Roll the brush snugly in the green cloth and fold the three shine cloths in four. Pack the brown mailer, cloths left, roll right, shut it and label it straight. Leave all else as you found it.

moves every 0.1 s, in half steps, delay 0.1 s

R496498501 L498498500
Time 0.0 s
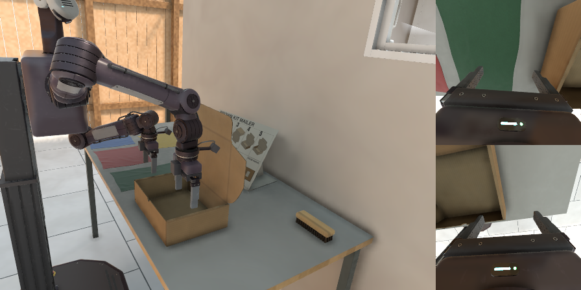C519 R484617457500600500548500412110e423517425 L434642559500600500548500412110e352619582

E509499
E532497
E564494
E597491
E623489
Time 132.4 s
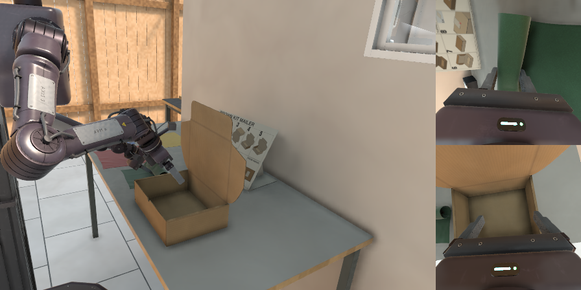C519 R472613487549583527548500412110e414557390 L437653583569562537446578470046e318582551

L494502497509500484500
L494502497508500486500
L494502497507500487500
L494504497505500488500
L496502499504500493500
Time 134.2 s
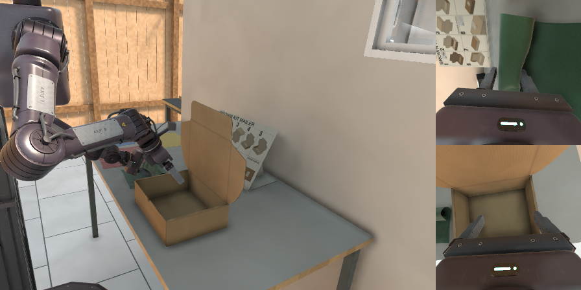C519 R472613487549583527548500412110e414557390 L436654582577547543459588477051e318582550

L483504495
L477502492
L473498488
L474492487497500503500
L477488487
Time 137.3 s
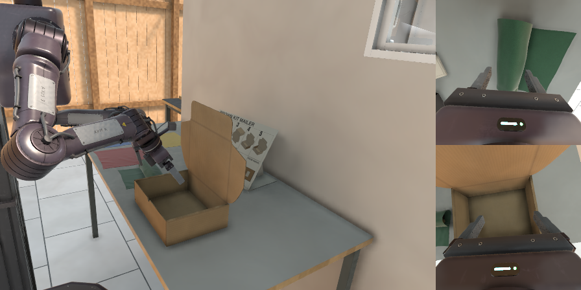C519 R472613487549583527548500412110e414557390 L431644580515599508413517453073e337586546

L509498505489500520500
L509498505491500519500
L506498505492500514500
L503500503495500509500
hold
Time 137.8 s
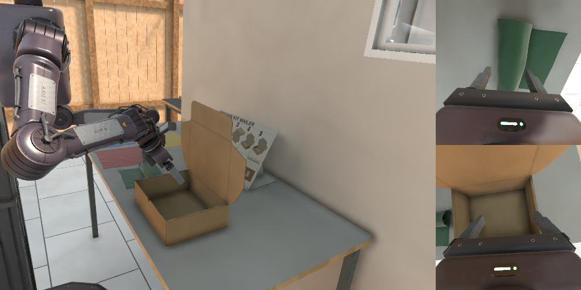C519 R472613487549583527548500412110e414557390 L433644581500600500412500453076e349585548

hold
L496498502
hold
hold
hold
L486508495500498500512
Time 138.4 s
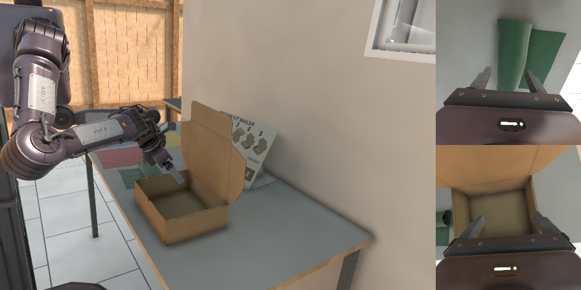C519 R472613487549583527548500412110e414557390 L433644581500600500412499452076e349585548

L477518489501498499515
L481526491
L490532496
L496536499
L499534501
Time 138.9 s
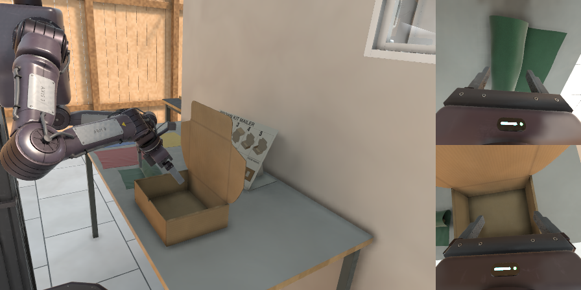C519 R472613487549583527548500412110e414557390 L430650579500600500412500452091e346585547

L499520501
hold
hold
L497498500
L497500500500500500496
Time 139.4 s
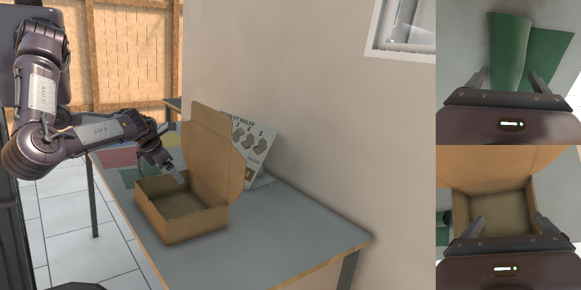C519 R472613487549583527548500412110e414557390 L430654579500600500412500452091e346585548

L497500500
L496498499
hold
L497498500500500500496
L497500500
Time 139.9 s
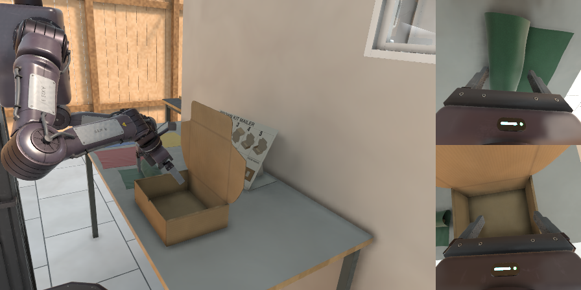C519 R472613487549583527548500412110e414557390 L430654579500600500412500452084e346585548

L497500500500500500496
hold
L499498501499500499496
hold
L497500500500500500496
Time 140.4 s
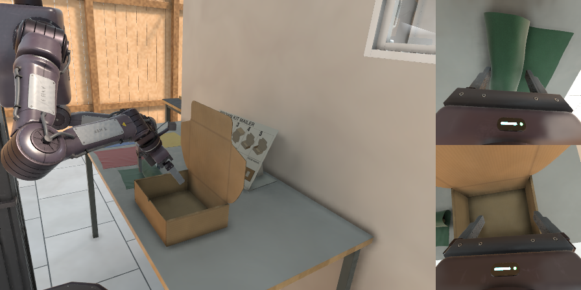C519 R472613487549583527548500412110e414557390 L430654579500600500412500452076e346585547

hold
L497498500500500500496
hold
L499498499500500500496
hold
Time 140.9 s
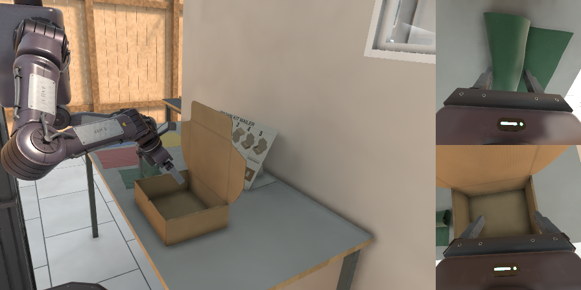C519 R472613487549583527548500412110e414557390 L430654579500600500412500452064e346585547

L497498500503500494496
L494498500505500488500
L490498499507500487496
L491496497508500486500
L493494496509502484496
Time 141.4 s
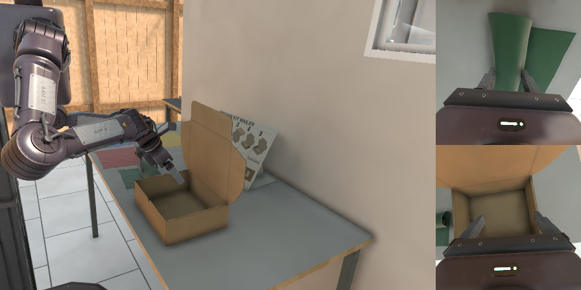C519 R472613487549583527548500412110e414557390 L429654579508600504413509452056e339586547

L494494497509502481500e457498496
L494496497511500480496
L494496497511500480500
L493496499511500480496
L494498500512500478500
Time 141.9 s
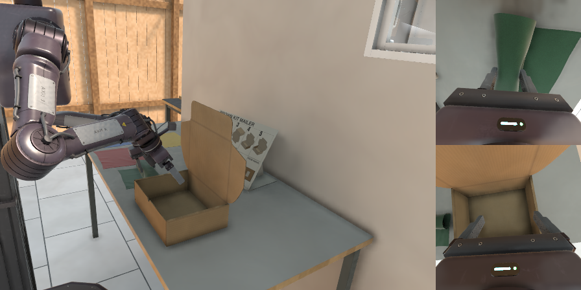C519 R472613487549583527548500412110e414557390 L428653578525596514416529454048e326584548

L496498499513500477496e458490510
L496496499513500477500
L499496501513500477500
L503496503512500476500
L504496504512500476500
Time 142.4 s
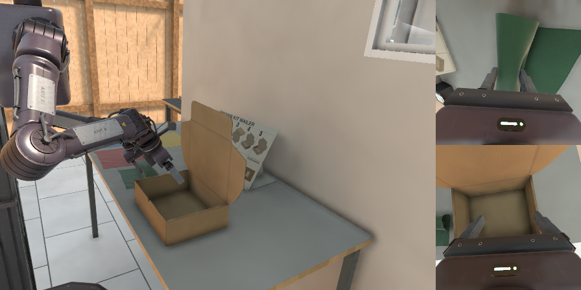C519 R472613487549583527548500412110e414557390 L427652578545586525425552459048e315581551

L504498504513500477500
L504498504512500478500
L506498503512500478500
L507500504512500478500
L507500504512500478500
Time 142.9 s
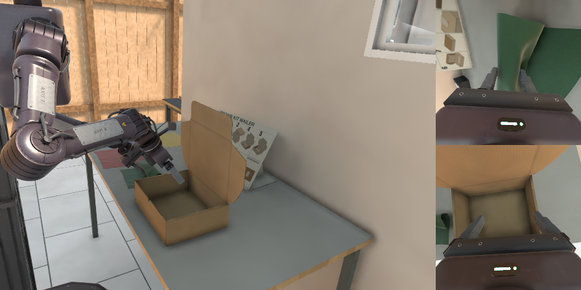C519 R472613487549583527548500412110e414557390 L429652579562571534438571466048e312580551

L507502507511500480500
L509502505509500481500
L507504504508500483500
L504506504509500484500
L502508504508500486500
